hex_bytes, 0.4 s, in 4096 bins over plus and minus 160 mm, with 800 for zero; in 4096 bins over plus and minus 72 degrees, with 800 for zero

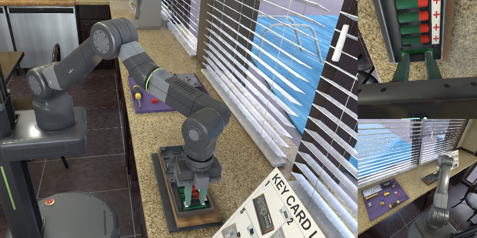R 72 599 595, 0 100 0, 98 0 22, 27. Base. Camera 1544, 3 51 86, 100 -5 0

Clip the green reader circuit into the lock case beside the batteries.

80C7F781F800800800FEE800800800
